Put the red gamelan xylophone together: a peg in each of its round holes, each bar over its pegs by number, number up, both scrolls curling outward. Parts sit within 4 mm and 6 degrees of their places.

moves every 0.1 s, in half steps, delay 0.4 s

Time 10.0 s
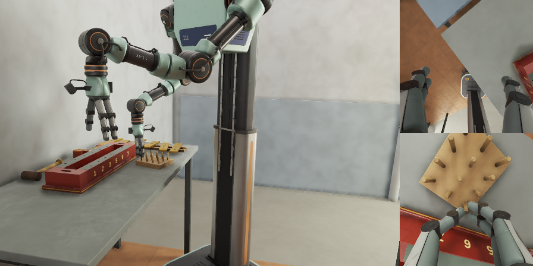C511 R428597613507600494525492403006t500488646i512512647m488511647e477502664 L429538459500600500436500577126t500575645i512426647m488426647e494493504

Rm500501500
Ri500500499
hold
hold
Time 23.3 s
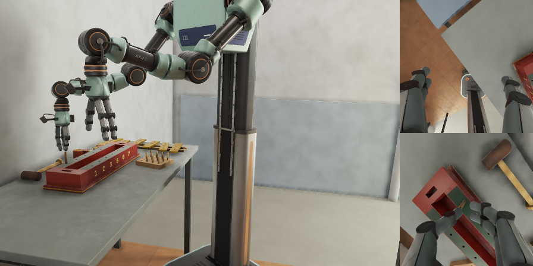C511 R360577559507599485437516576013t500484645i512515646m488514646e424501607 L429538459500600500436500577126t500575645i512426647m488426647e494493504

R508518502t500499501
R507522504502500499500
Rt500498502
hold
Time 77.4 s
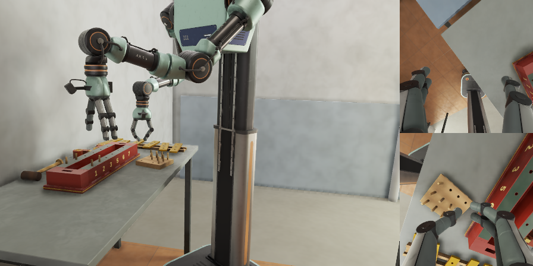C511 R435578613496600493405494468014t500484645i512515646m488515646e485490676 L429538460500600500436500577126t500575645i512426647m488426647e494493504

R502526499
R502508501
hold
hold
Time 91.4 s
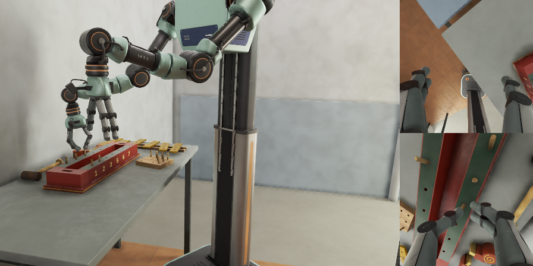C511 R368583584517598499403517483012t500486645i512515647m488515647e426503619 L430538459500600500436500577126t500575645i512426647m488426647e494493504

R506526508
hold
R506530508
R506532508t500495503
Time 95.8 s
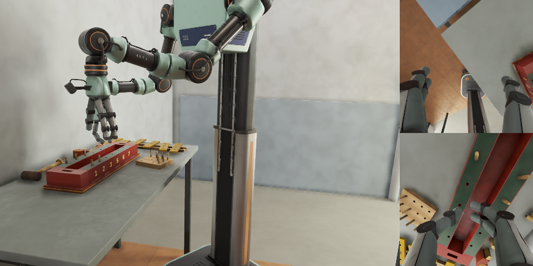C511 R400576592507600497403506476014t500483646i512515647m488515647e455510646 L429538460500600500436500577126t500575645i512426647m488426647e494493504

R612502525498494508500
R612504525498494508500
R603512525497494510500
R598522523497494510500
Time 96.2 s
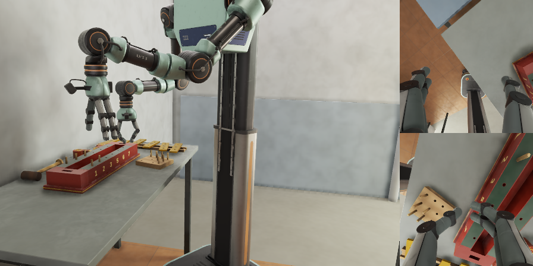C511 R423576597501600495404500472014t500483646i512515647m488515647e478506656 L429538459500600500436500577126t500575645i512426647m488426647e494493504

R576538518
R552552514499498502500
R527554508
R510544503
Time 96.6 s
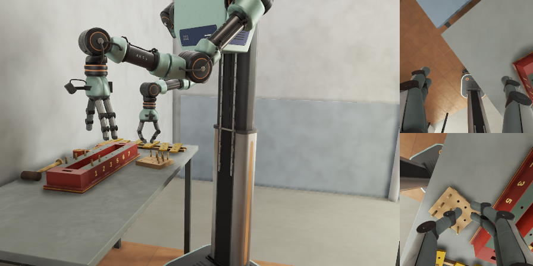C511 R446579602495600493406493468014t500483646i512515647m488515647e505497657 L430538459500600500436500577126t500575645i512426647m488426647e494493504

R500524500
R502508501
hold
hold
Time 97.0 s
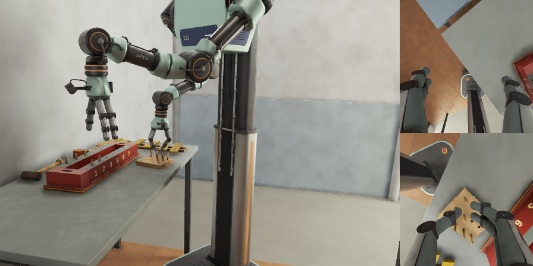C511 R452589604494600492406492467014t500483646i512515647m488515647e511495653 L429538459500600500436500577126t500575645i512426647m488426647e494493504

hold
hold
R500500500
hold
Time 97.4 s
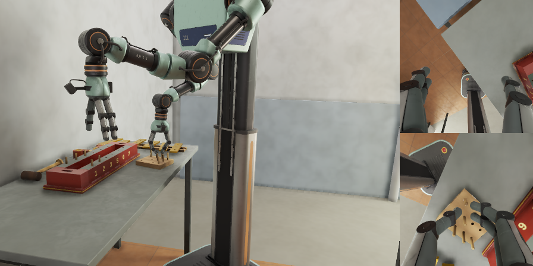C511 R453590604494600492406492467014t500483646i512515647m488515647e511496653 L430538459500600500436500577126t500575645i512426647m488426647e494493504

hold
hold
R502508501
R500518500
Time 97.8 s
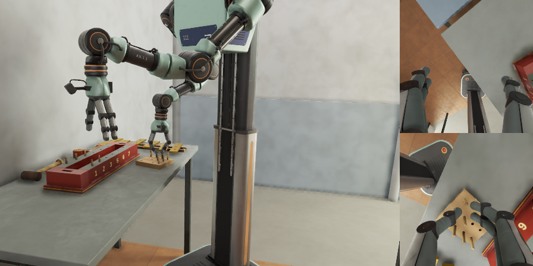C511 R452590603494600492406492467014t500483646i512515647m488515647e511496653 L429538459500600500436500577126t500575645i512426647m488426647e494493504

R499524498
R501522498
R500520500
R501516502
R502510501
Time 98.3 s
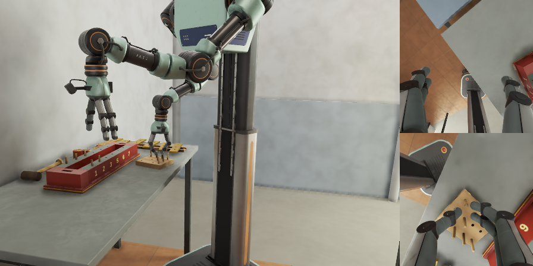C511 R452593603494600492406492467014t500483646i512515647m488515647e509497652 L430538459500600500436500577126t500575645i512426647m488426647e494493504

R502504501
hold
hold
hold
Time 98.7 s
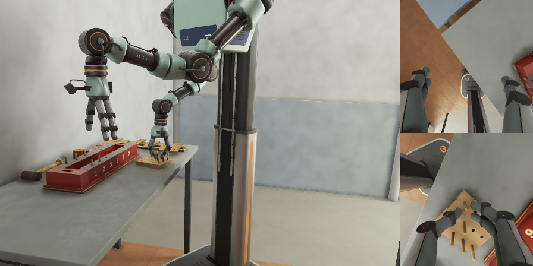C511 R452597603494600492406492467014t500483646i512515647m488515647e508498651 L429538459500600500436500577126t500575645i512426647m488426647e494493504

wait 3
Rt500506499i500495500m500495500
hold
Rt500506500i500495500m500495500
Rt500505500i500495500m500495500
Rt500505500i500495500m500495500
Rt500501500i500499500m500497500
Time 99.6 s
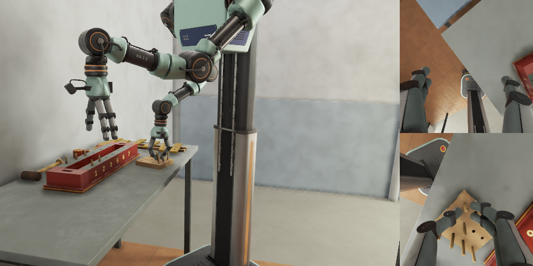C511 R452598603494600492406492467009t500486646i512513647m488513647e508498651 L429538459500600500436500577126t500575645i512426647m488426647e494493504

R504500501t500503498i500496498m500499499
Rt500506497i500494497m500497498
Rt500508496i500493496m500496497
Ri500493497m500497498
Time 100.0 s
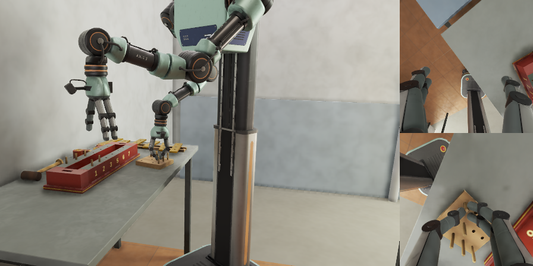C511 R452598603494600492406492467000t500491646i512510648m488507647e508498651 L429538459500600500436500577126t500575645i512426647m488426647e494493504

Ri500492497m500498499
hold
hold
Rt500510495i500488495m500495498
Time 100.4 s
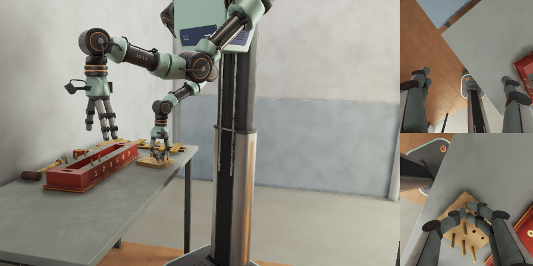C511 R452598603494600492406492467000t500492645i512509647m488504645e508498651 L429538459500600500436500577126t500575645i512426647m488426647e494493504

R500496500t500514493i500485493m500492497
R500482500t500514493
R501466502i500484493
R503450503m500494497
R502440501
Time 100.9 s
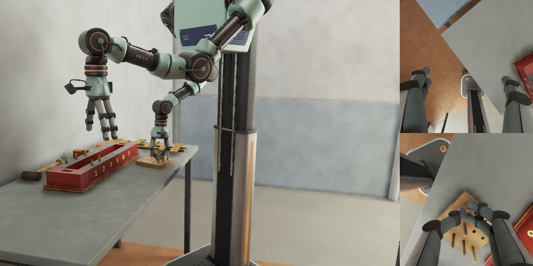C511 R452598603494600492406492467000t500493644i512509647m488502644e508498651 L429538459500600500436500577126t500575645i512426647m488426647e494493504

R493424496
R479418492
R457428483
R433442474
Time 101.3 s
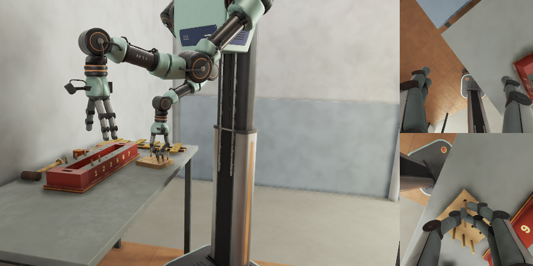C511 R452589603494600492406492467000t500494644i512509647m488501644e511495653 L429538459500600500436500577126t500575645i512426647m488426647e494493504

R414460466
R408476464
R403488463
R403494463
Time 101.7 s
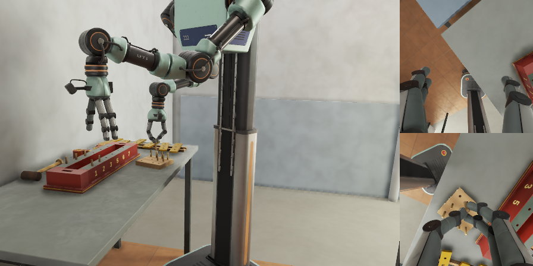C511 R446574600494600492406492467000t500494644i512509647m488501644e504498656 L430538459500600500436500577126t500575645i512426647m488426647e494493504

R403496461
R407498462
R411504463
R416512467
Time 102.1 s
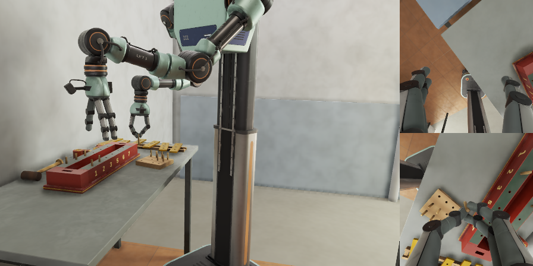C511 R425569593494600492406492467000t500494644i512509647m488501644e482508653 L429538459500600500436500577126t500575645i512426647m488426647e494493504

R435522474
R457530483
R481528492
R496520499
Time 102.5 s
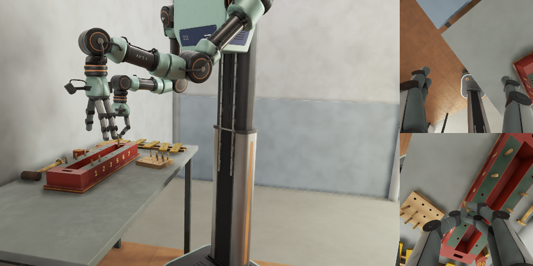C511 R405570585495600493406493467000t500494644i512509647m488501644e464512643 L429538459500600500436500577126t500575645i512426647m488426647e494493504

R501512502
R501508502
R501508502
R501508502
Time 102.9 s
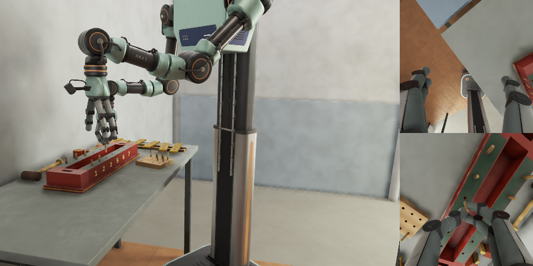C511 R396576582495600493406493467000t500494644i512509647m488501644e460513638 L429538459500600500436500577126t500575645i512426647m488426647e494493504

R501504502
hold
hold
Rt500513494i500483492
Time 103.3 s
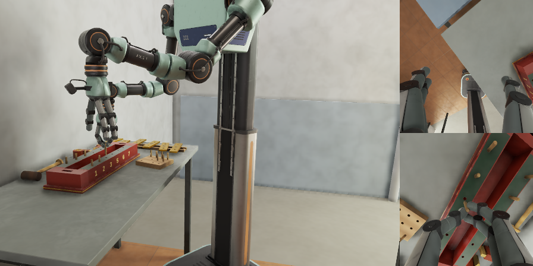C511 R396579582494600492406492467000t500494644i512509647m488501644e460513638 L429538459500600500436500577126t500575645i512426647m488426647e494493504

hold
hold
hold
hold
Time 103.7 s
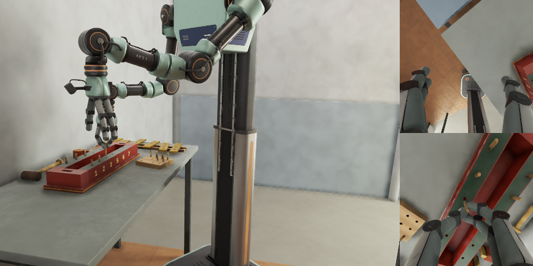C511 R396579582494600492406492467000t500494644i512509647m488501644e460513638 L429538459500600500436500577126t500575645i512426647m488426647e494493504

hold
R505502497498500501500
R508506494494500505500
R507508496494500505500
R505506497
R504506499498500501500
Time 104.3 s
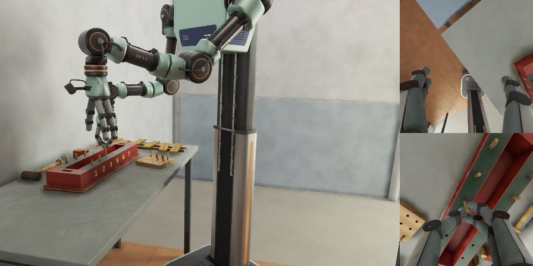C511 R396579582494599492406492467000t500494645i512509647m488501644e460513638 L429538459500600500436500577126t500575645i512426647m488426647e494493504

R502506499
R502508501
R502508501
hold
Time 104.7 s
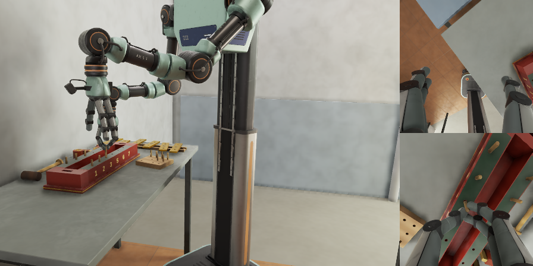C511 R397581581492599489406488467000t500494645i512509647m488501644e462513639 L429538459500600500436500577126t500575645i512426647m488426647e494493504

hold
hold
R502502501t500506497i500491496m500497498
R502498501t500500501i500499500m500499500
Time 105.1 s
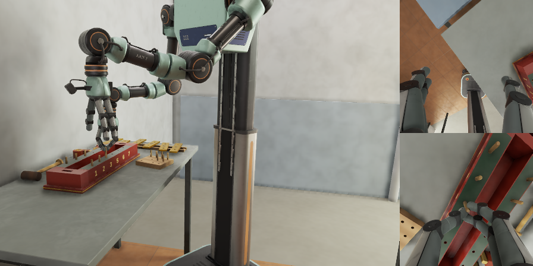C511 R397582581491599488406488467000t500494644i512509647m488501644e462513639 L430538459500600500436500577126t500575645i512426647m488426647e494493504

Rt500499500i500501500m500501500
Rt500498500i500502500m500503500
Rt500497500i500503500m500504500
Rt500494500i500505500m500508501
R502496501t500493500i500505499m500509502
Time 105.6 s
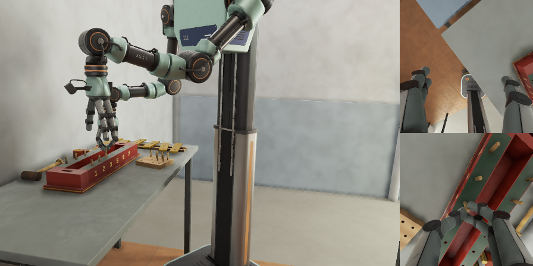C511 R397582581492599488406488467000t500493645i512510647m488502644e462513639 L429538459500600500436500577126t500575645i512426647m488426647e494493504

R502490501501500498500i500502500m500508502
R501476502502500494500
R499466502505500489500i500499500m500503501
R493470496508498481500
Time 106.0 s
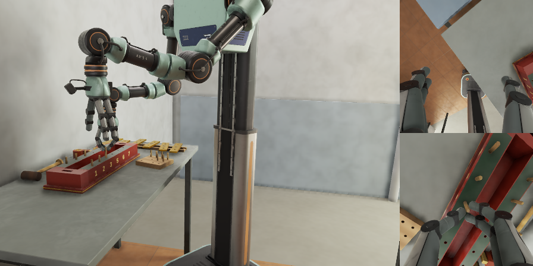C511 R397582581492599489406488467006t500488645i512514647m488507645e462513639 L429538459500600500436500577126t500575645i512426647m488426647e494493504

R486482490509498478500
R482492484509498476500m500501500
R484500483509498478500
R489504488505498483500m500501500
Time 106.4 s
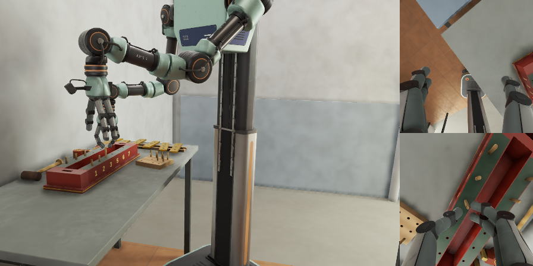C511 R397577581497600491406495467013t500484645i512515647m488514646e457513637 L429538459500600500436500577126t500575645i512426647m488426647e494493504

R497508497503500489500
R503510503
R505512504
R505516504
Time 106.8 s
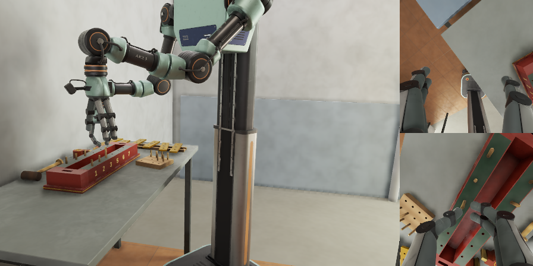C511 R393576578515599497407513466014t500484645i512515647m488514646e447512628 L429538459500600500436500577126t500575645i512426647m488426647e494493504

R505520504
R505526504t500499502
R505528506t500498502
R505526506t500496503
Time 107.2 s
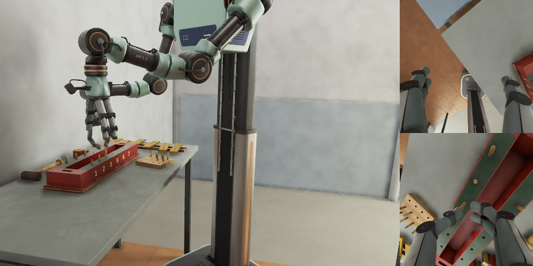C511 R393579578518598498407517466013t500485644i512515647m488515647e446512627 L430538459500600500436500577126t500575645i512426647m488426647e494493504

Rt500493505
R502508501499500502500
Rt500500499
R504496501
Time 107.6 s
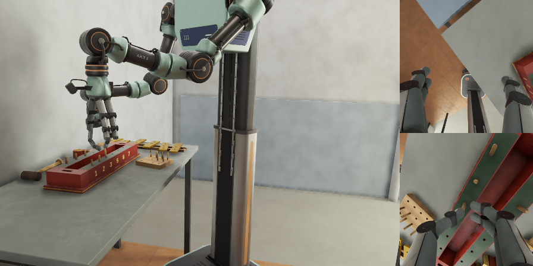C511 R394581578518598498407517466009t500488643i512515647m488515647e446512626 L430538459500600500436500577126t500575645i512426647m488426647e494493504

R501500498
R497506497t500501500
hold
hold
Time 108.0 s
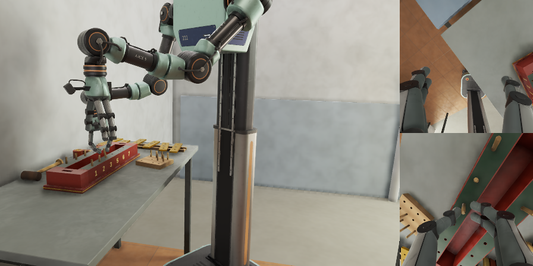C511 R394584579518598498407516466015t500483646i512515647m488515647e447513626 L429538459500600500436500577126t500575645i512426647m488426647e494493504

R501498498
Rt500502499
Rt500503499
R500502500
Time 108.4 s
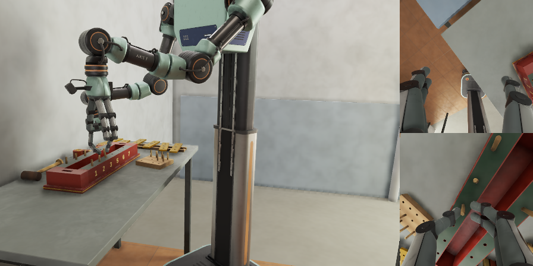C511 R393584578518598498407516466015t500482646i512515647m488515647e447513625 L429538459500600500436500577126t500575645i512426647m488426647e494493504

R498506499t500503499
hold
Rt500504499
hold
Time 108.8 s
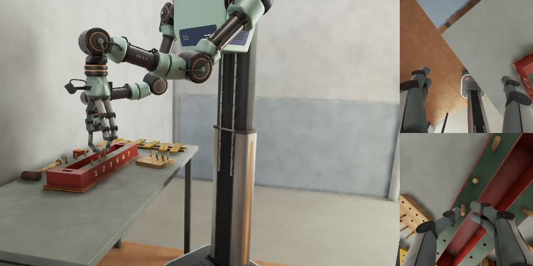C511 R393585578518598498407516466015t500482646i512515647m488515647e447513625 L430538459500600500436500577126t500575645i512426647m488426647e494493504

Rt500505499
R501500498
R502500501
R506496502t500505499
R504492501
R502486501t500504499
R502478501
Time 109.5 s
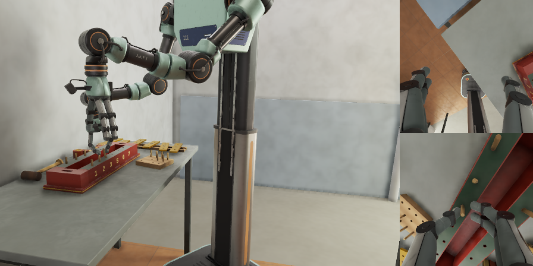C511 R394585578518598499407517466015t500483646i512515647m488515647e446513625 L430538459500600500436500577126t500575645i512426647m488426647e494493504

R502470501
R502466501
R502466501t500501499
R505472504499500502500t500498500
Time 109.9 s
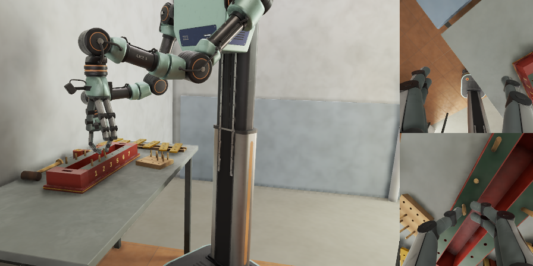C511 R394583578518598498407516466013t500485646i512515647m488515647e447513626 L429538459500600500436500577126t500575645i512426647m488426647e494493504

R507476506498500508500t500497501
R512484510492500519500t500497501
R517492513490502528500
R519496514490502526500
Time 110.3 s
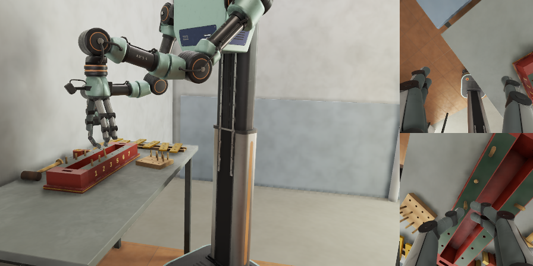C511 R394576578517599498407515466011t500487645i512515647m488515647e447512628 L429538459500600500436500577126t500575645i512426647m488426647e494493504

R514498510492502521500
R507498504494502513500
R502500501
hold
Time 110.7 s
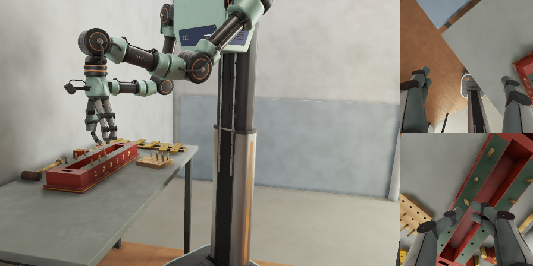C511 R396574581501600492406498466014t500484646i512515647m488515647e456513637 L429538459500600500436500577126t500575645i512426647m488426647e494493504

hold
hold
hold
hold
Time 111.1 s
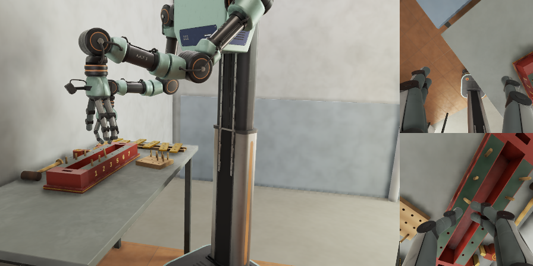C511 R396575581495599490406492467014t500484646i512515647m488515647e459513640 L429538459500600500436500577126t500575645i512426647m488426647e494493504

hold
R502498501
hold
hold
R493500494
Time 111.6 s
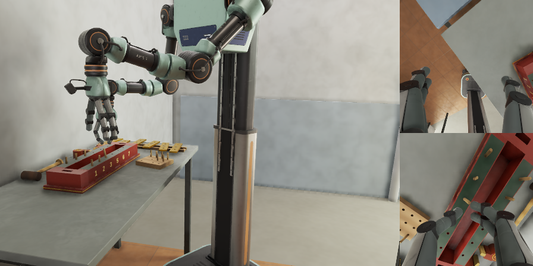C511 R397574581495599490406492467014t500484646i512515647m488515647e459513640 L430538459500600500436500577126t500575645i512426647m488426647e494493504

R484502489
R479502485
R480502484
R480504484
R481504486
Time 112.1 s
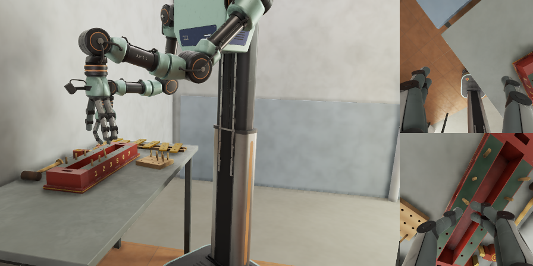C511 R395575580495599490406492467014t500484646i512515647m488515647e458513638 L429538459500600500436500577126t500575645i512426647m488426647e494493504

R483506489
R486510492
R493514496
R501518498
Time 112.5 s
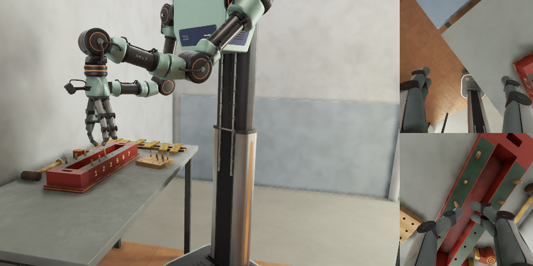C511 R390576577496599490406492467014t500484646i512515647m488515647e454513634 L429538459500600500436500577126t500575645i512426647m488426647e494493504

R504518501
R508512502
R509504505
R509500505
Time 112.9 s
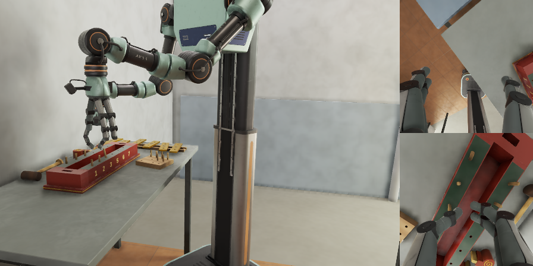C511 R388579575495599490406492467014t500484646i512515647m488515647e453513631 L429538459500600500436500577126t500575645i512426647m488426647e494493504

R511498505
R511498505
R511498505t500497501
R511500505
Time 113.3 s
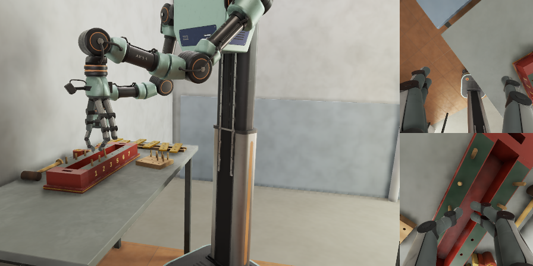C511 R389581576495599490406492467012t500485645i512515647m488515647e454514631 L429538459500600500436500577126t500575645i512426647m488426647e494493504

R505500504
R500498500t500497501
R498498499t500497501
Rt500497500
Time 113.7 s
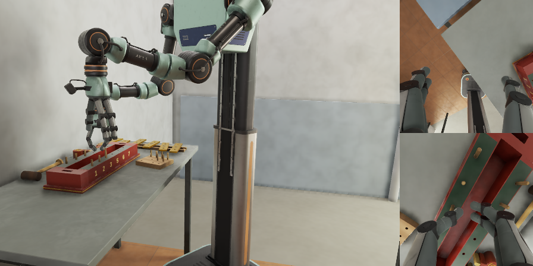C511 R390581577495599490406492467012t500485645i512515647m488515647e455514632 L429538459500600500436500577126t500575645i512426647m488426647e494493504

hold
hold
hold
R502486501
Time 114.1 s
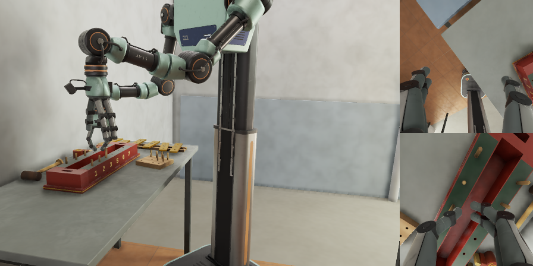C511 R390581577495599490406492467014t500483646i512515647m488515647e455514632 L429538459500600500436500577126t500575645i512426647m488426647e494493504

R502476501t500501500
R502472501
R506472502t500502500
R511478505
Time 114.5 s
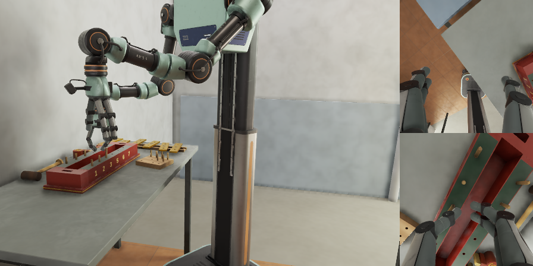C511 R390580577495599490406492467016t500482645i512515647m488515647e455514633 L429538459500600500436500577126t500575645i512426647m488426647e494493504

R517486511
R521492515
R523496515
R523498515
